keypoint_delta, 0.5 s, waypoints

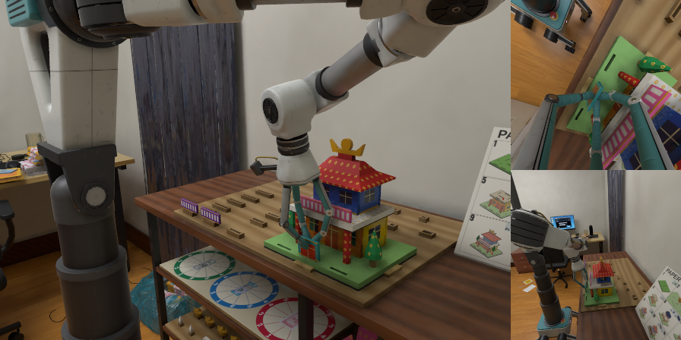R 98 366 779, 15 98 12, 74 -19 64, 3, tips 0 -11 199, 5 4 199, -4 4 199. Base. Camera 432, -1 26 97, 100 4 0

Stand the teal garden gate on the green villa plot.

R499504499497500498507497506t500497500i502502500m497502500 B500499500
